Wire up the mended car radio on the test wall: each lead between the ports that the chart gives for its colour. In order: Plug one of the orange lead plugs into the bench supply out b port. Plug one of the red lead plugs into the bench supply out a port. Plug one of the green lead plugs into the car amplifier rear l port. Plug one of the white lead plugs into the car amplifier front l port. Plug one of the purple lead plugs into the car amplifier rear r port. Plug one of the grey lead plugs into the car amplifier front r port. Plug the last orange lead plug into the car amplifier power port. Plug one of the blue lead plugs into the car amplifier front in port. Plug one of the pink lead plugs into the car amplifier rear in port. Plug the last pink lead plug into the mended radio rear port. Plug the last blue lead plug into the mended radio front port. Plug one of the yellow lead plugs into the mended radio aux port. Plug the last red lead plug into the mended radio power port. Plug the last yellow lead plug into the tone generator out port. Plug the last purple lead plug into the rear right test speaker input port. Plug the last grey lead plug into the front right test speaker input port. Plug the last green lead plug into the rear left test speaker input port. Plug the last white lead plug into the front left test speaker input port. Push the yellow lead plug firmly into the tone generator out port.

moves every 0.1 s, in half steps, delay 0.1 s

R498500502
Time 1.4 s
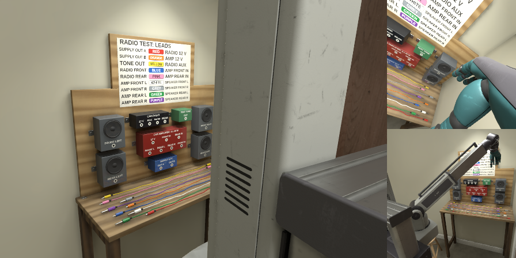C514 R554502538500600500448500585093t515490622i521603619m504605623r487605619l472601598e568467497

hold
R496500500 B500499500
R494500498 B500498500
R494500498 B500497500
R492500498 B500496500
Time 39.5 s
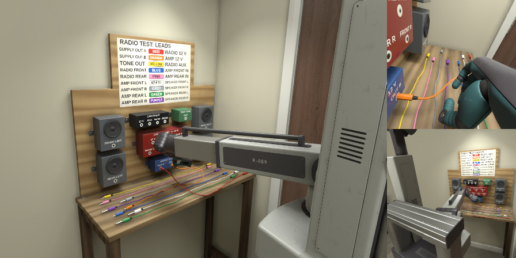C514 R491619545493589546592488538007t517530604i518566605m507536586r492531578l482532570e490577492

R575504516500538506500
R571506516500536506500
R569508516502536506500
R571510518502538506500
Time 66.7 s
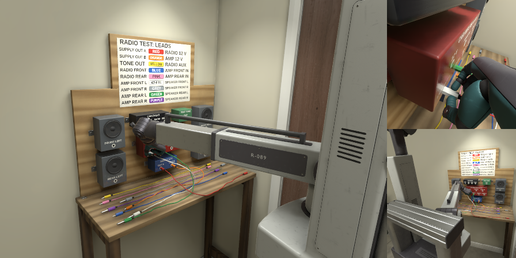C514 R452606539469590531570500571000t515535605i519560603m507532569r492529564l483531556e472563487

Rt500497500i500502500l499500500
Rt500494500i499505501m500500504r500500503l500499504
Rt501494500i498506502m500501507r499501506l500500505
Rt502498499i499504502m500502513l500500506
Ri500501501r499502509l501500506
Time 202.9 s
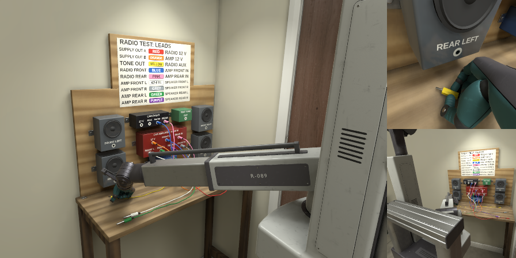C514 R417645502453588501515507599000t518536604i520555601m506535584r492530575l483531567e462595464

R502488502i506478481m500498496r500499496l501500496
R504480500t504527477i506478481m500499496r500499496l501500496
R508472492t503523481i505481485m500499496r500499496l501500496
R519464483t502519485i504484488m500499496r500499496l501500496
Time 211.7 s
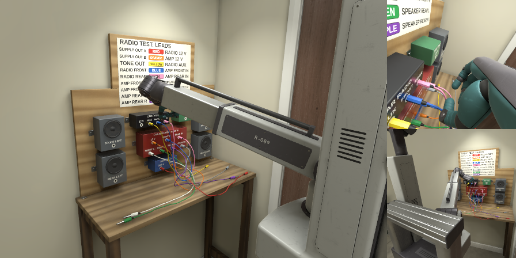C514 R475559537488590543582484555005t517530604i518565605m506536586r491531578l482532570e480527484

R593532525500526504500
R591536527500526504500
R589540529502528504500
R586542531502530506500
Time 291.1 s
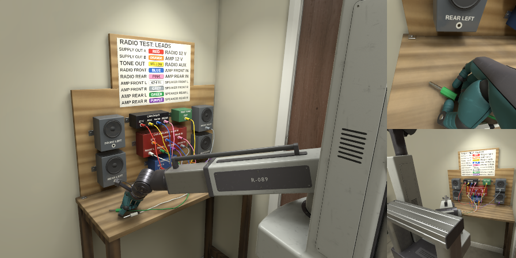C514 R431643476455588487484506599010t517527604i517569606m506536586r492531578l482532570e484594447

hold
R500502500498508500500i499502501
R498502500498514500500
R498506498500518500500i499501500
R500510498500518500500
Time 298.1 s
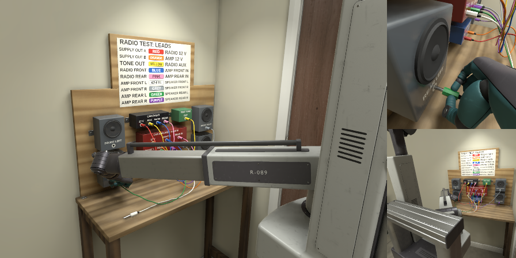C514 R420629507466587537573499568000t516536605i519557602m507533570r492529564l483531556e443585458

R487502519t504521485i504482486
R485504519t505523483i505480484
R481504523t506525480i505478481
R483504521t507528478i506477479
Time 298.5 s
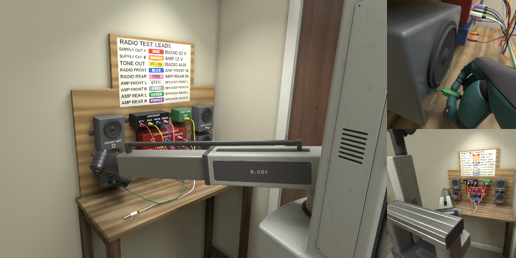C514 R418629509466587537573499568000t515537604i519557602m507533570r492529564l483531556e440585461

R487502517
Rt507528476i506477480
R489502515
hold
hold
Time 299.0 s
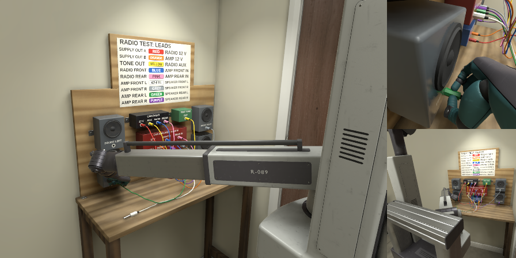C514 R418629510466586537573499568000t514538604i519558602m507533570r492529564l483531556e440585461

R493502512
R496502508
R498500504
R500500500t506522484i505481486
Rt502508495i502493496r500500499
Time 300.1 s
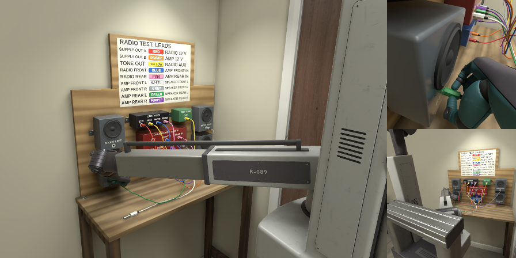C514 R418629509466586537573499568000t514535604i519560602m507533570r492529565l483531556e440585460

Rt502493501i499506502m500501507r499500507l500500508
Rt503497499i499504502m500502512r499501506l500499508
R502498500i500501502m500502507l500501507
R504494500i500499501m500502506r500501503l500501503
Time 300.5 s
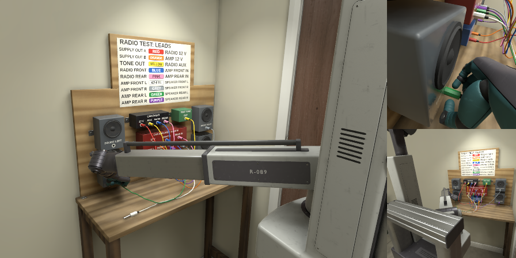C514 R418629509466586537573499568006t517529604i518566605m507534580r492530572l482530564e440585460

R506490498t501501500r500501503l500501502
R510482493500498500500m500501503r500501503l500501502
R515476487498492500500m499501503r500501503l500501502
R521476481498484500500l500501502
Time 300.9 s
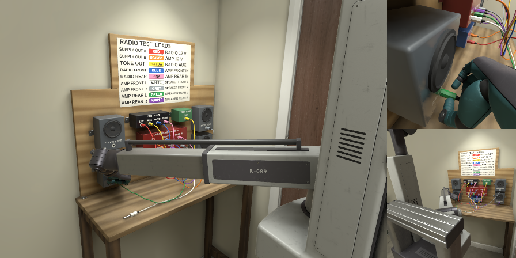C514 R419626508466587537572499569005t517530604i518565605m507535583r492531575l482532566e442583459

R523478477500478500500t500499500m500501503r500500502l500501505
R527482475498472500500t500499500
R527488473498466500500
R527492475498464500500l500500501
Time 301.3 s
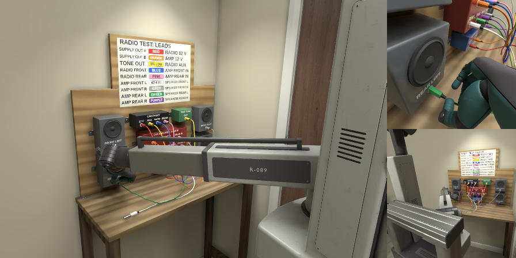C514 R424622502460587528558500582006t517530604i518565605m507536586r492532578l482532570e453578455

R525496479498464498500
R523498481498464498500
R523502481498464500500
R523502481498464500500
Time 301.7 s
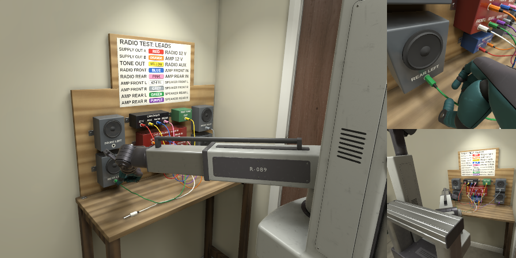C514 R429621496455588515533500594006t517530604i518565605m507536586r492532578l482532570e468577452

R521502481498462500500
R521504483496462500500
R521506485496464500500
R519506483498464500500
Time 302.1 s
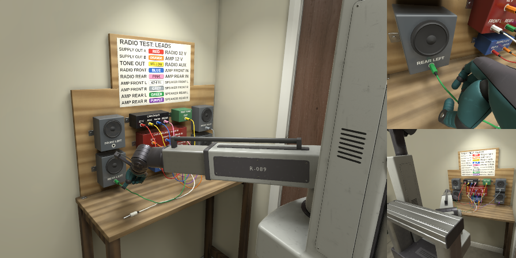C514 R434622491453588499501502600006t517530604i518565605m507536586r492532578l482532570e484577453

R521506483498464500500
R521506483498464500500
R521508485498464500500
R521510485498464498500
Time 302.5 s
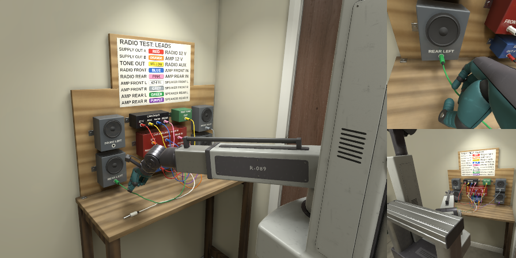C514 R439624486456588485474503596006t517530604i518565605m507536586r492532578l482532570e494578456

R519510483496462498500
R519512483496462500500
R521514481498464500500
R523516481498464500500
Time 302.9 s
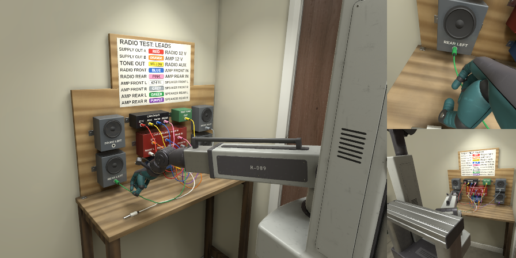C514 R443627481463588472448505585006t517530604i518565605m507536586r492532578l482532570e501579460

R521520481498464498500
R519524483498466498500
R517522487498472500500
R512518493498480500500
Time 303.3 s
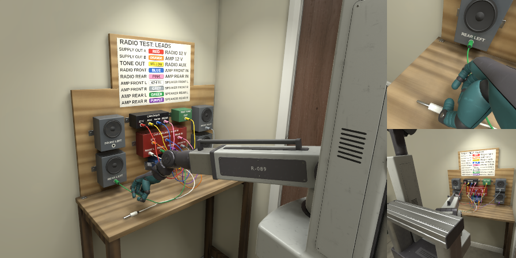C514 R447632476471588463429506570006t517530604i518565605m507536586r492532578l482532570e505583464

R506514496498486500500
R504508498
hold
hold
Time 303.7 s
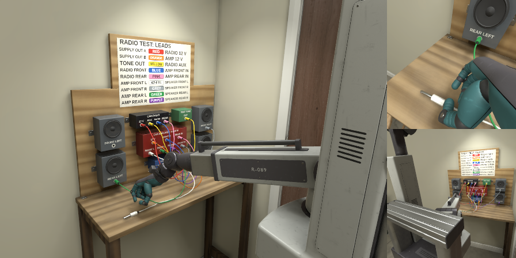C514 R448634475474588461424507565006t517530604i518565605m507536586r492532578l482532570e506585465

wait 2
R496508496
R493520488500502500500
R489530483500504498500
R489538481500504498500
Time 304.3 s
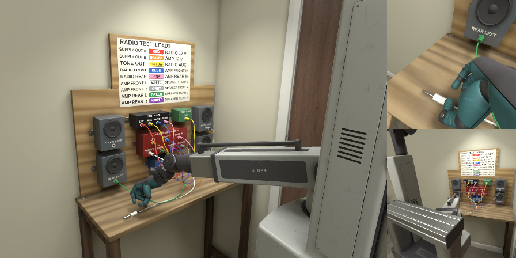C514 R447637473474588461425507566006t517530604i518565605m507536586r492532578l482532570e504588463

R495536488500504500500
R498528496
R500520502
R500510502
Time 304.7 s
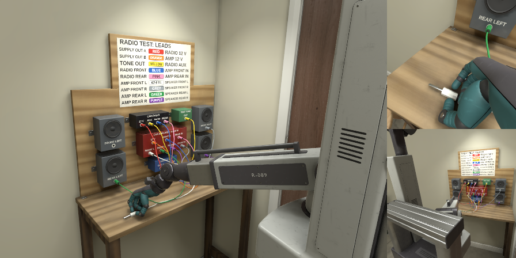C514 R446644471473588462427507567006t517530604i518565605m507536586r492532578l482532570e503593461

R502506502i500501500
hold
Ri499502501
Rt500502500i499500501
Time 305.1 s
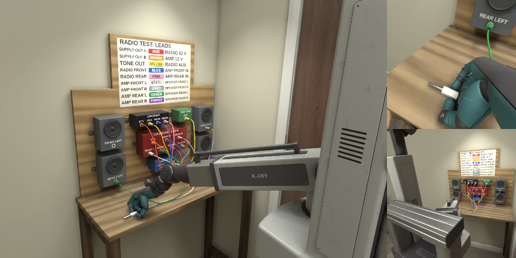C514 R446644471473588462427506568006t517530604i518564604m507536586r492532578l482532570e503594461

Rt500505500i500497501
hold
Rt500504499i500496500
Rt500502500i500496500
Rt500498500i500500501
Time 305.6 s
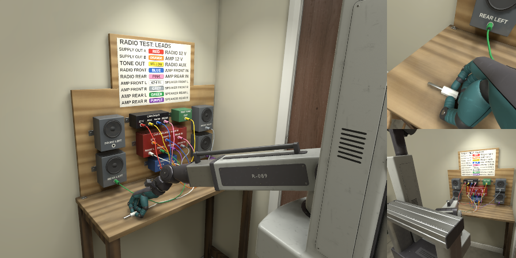C514 R446644471473588462427506568000t518534604i519561604m507536586r492532578l482532570e503594461

Rt501509494i502490495m500499498r500499498l501500499
Rt503521486i504482486m500498496r500499496l501499496
Rt504529479i506475478m500498496l502499496
R502496502t503525483i505478482m500498496r500499496l502499496
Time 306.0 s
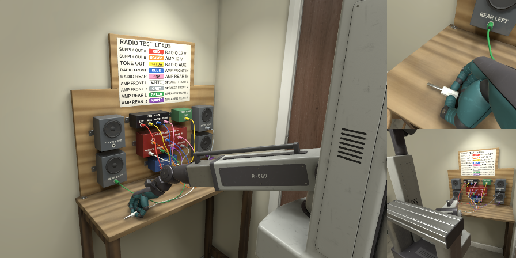C514 R446645471473588462427507567000t518536603i520558602m507535584r492531576l482532568e503594461

R500490502t503521486i504482488m500498496r500499496l502500496
R500484502t503518488i503486491m500499496r500499496l501499496
R502478502t503514491i502489494m500499496r500499496l501499496
R502470500t502514490m500499496r500499496l500499496
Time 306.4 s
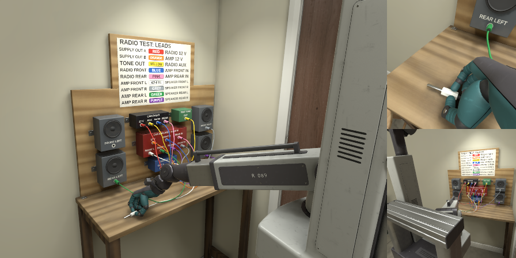C514 R446642471473588462427507567000t517536605i519557602m507533579r492530572l484531562e503591461

R504464498m500499496r500499496
R504466498i502488492m500499496r500499496l500500498
R504472498m500499496r500499496l500501498
R502486500
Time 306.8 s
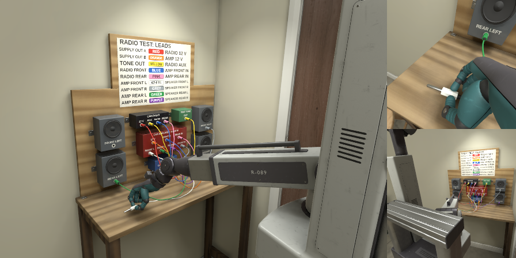C514 R446636470473588462427507568000t517536605i520557603m507532575r492528568l483530559e504586460

Rm500500497r500500497
hold
hold
R500492504500504500500
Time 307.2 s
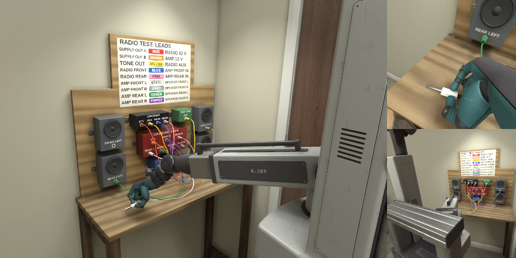C514 R446634470473588462427507567000t516536605i520557603m507532571r492528565l483531557e504585460

R500482506500510500500m500501499r500501498
R497470510500518500500
R493462512502524500500
R491458516502530500500
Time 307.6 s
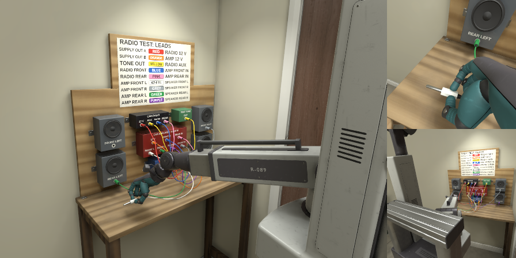C514 R446629471469588465434507575000t516536605i520557603m507532570r492529564l483531557e504582458

R491456518502534500500
R491458518502536500500t503517488i502486490
R489460517502538500500t504520485i503483487
R489464517502538500500t505522483i504481485
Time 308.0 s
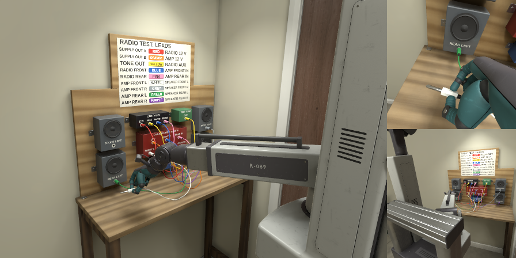C514 R443620475461589475456506589000t516536605i520557603m507533570r492529564l483531557e501574453

R489468517500536500500t505525480i505480483
R489468517502538500500t505527477i506478480
R489468517502538500500t505528476i506477479
R489470517502538500500
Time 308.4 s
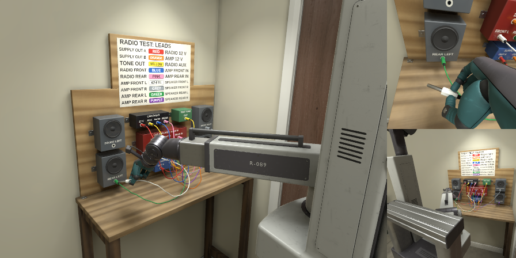C514 R440611480456589490487504599000t517536605i519557602m507533570r492529564l483531557e493566448

R489470517502536500500i506477478
R489472517502536500500
R489472519502538500500
R487472519502538498500
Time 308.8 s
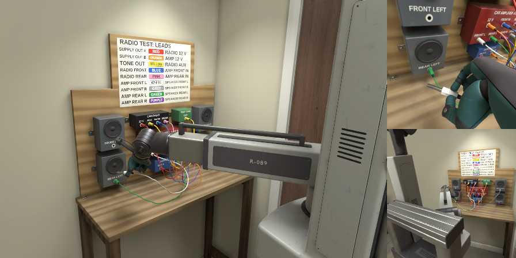C514 R438605483455589503512503599000t517537605i519557602m507533570r492529564l483531557e486563445

R487472519500536498500
R487470521500536500500
R485470523502538500500
R485470523502538500500
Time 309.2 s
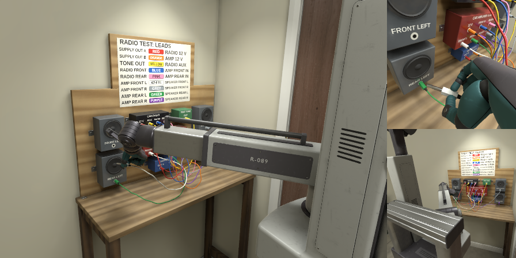C514 R435598488458589518543502590000t517537605i519557602m507533570r492529564l483531557e471556445

R483470525502536500500
R478470529502536498500t505526477i506478479r499500498l501500500
R476472533502536498500t505522482i505480484m500499499l500500499
R476476533502532500500t504519485i504483487
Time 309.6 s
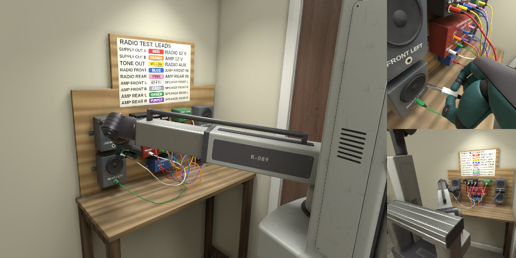C514 R431592494464589529564501577000t517537605i519557602m507533570r492529564l483531556e460552447

R478482531502528500500t503516488i503486490r500500498
R483488525500520500500l501500500
R489494519500512500500t502513490i503488492
R495498512m500501501l501500501
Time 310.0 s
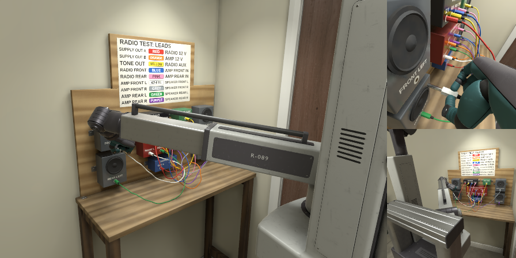C514 R427588500470589536577500564000t517536605i519557603m507532569r492529563l483531555e447548453

hold
hold
R498498506500496500500
R493496510500490500500
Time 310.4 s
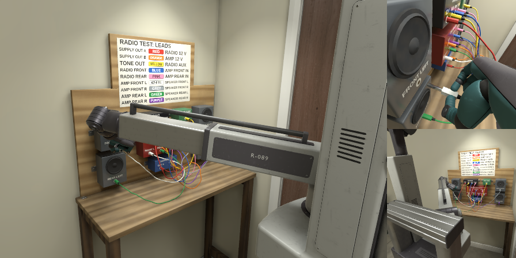C514 R426588501470589536577500564000t517536605i519557603m507532570r492529563l483531555e445548454

R491496514500490500500
R491496514500492500500
R491498512500494500500
R496500508
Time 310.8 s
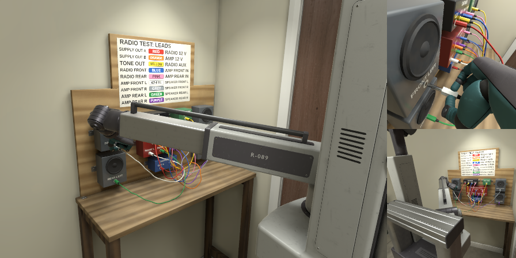C514 R424587503469589534573500568000t517536605i519557603m507532570r492529563l483531555e446548456

hold
hold
R500498504
R496500506
R493500510
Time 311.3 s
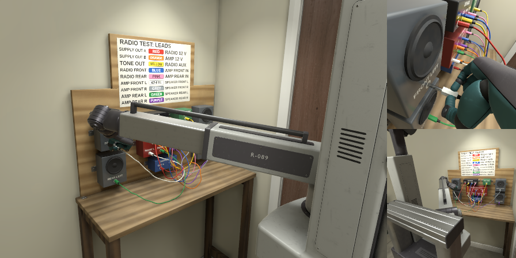C514 R423587504468589534573500569000t517536605i519557603m507532570r492529563l483531555e445548457

R491500514
R489500515
R487502515
R487502519t503516489i504485490r499500500l501500502
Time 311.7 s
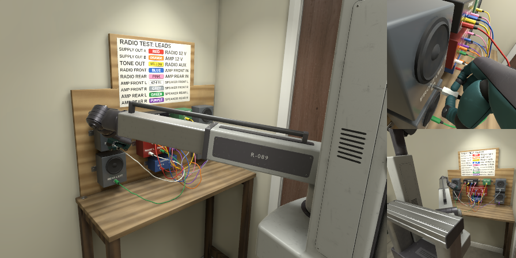C514 R421587506468589534573500569000t517536605i519557602m507533570r492529563l483531555e442548459

R487502519t503519486i504483487
R483502521t504521484i505481484
R481504523t505524482i505479482
R483504521t506526478i506477481
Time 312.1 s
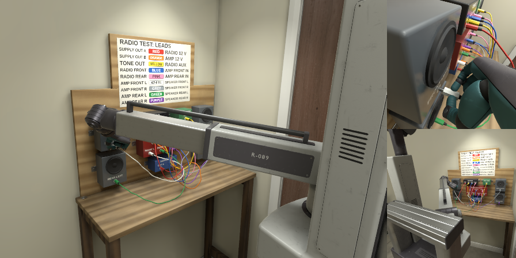C514 R419587508468588534573500568000t515537604i519557602m507533570r492528564l483531556e441548461

R487502517t506527477i506477480
R489502515
R491500516
hold
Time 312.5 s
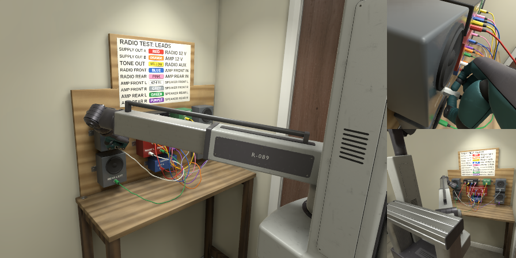C514 R418587509468588534573500568000t515537604i519558602m507533570r492528564l483531556e439548462

hold
R493500510
R498500506
R500500504
R502500500t506521483i505481485r500500499
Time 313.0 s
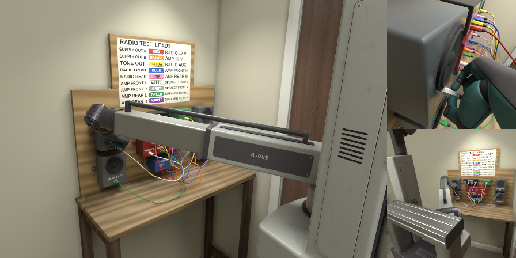C514 R418587509468588534573500568000t515537604i519558602m507533570r492528564l483531556e440548462

Rt502508495i502493496l500500501
R500500502t499500500i500501500r499500500l500500499
Rt499499499r499500500l501500500
Rt499499499i499500500r500500499l501500500
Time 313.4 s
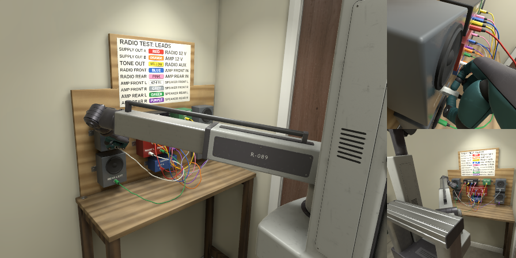C514 R418587509468588534573500569000t515536605i519560603m507533570r491528564l483531556e440548461

Rt500499499i499500500r501500500
Rt500497500i500502500
Rt500494500i499505501m500500504r500500503l500500502
Rt502495500i499506502m500501507r500499505l500500509
Rm500502512r499502508l500500507
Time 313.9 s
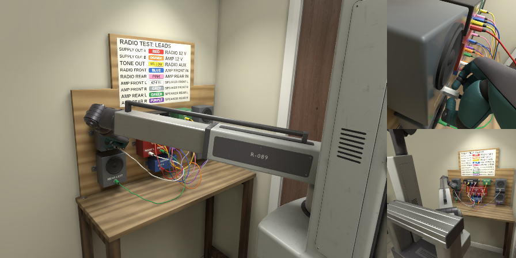C514 R418587509468589534573500569003t515530604i518564604m507533573r492528567l483530559e440548461

Rt502500499i500501501m500502507r499501506l500501509
R504494500m499502506r499501504
R506490498t501501500i500499500r500501503l500501505
R510484493i500499500m500501503r500501503l500501505
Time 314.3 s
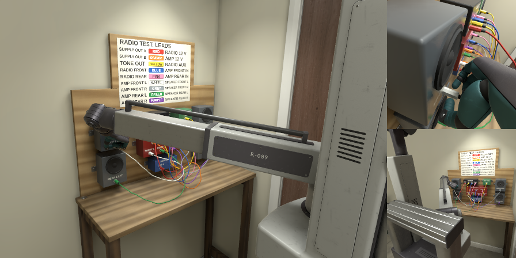C514 R419586508468589534573500569005t517530604i518566605m506535582r491530575l482531567e440547461

R517478485m500501503r500501502l500501502
R527472473500502500500m500501503r500501502l500501502
R538468462
R547466448m500501502
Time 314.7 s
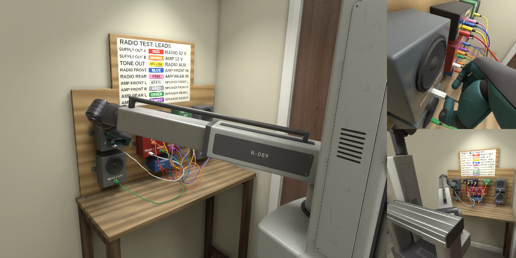C514 R424580502468588534573500568005t518531604i518565605m506536585r492531578l482532570e446542455

R555468441t500498500i500502500
R559470439500502500500t499494500i499505501l500500501
R557470439t499491501i498508500
R551474447500502500500t499490502i499510500
